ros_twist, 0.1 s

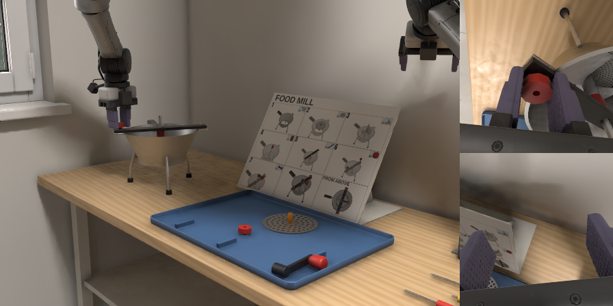R 385 -132 377, 72 -1 -70, -1 -100 0, 94. L 373 677 190, 1 0 -100, 91 -40 1, 27. Base. Camera -881 -168 447, 90 37 -23, 37 -93 0

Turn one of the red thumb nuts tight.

right_twist: {linear: {x: 0.000, y: 0.000, z: 0.000}, angular: {x: 0.00, y: 0.00, z: 0.00}}
right_gripper: {position: 0.094}
left_twist: {linear: {x: 0.000, y: 0.000, z: 0.000}, angular: {x: 0.00, y: 0.01, z: -1.91}}
left_gripper: {position: 0.016}
cmd_vel: {linear: {x: 0.000, y: 0.000}, angular: {z: 0.00}}
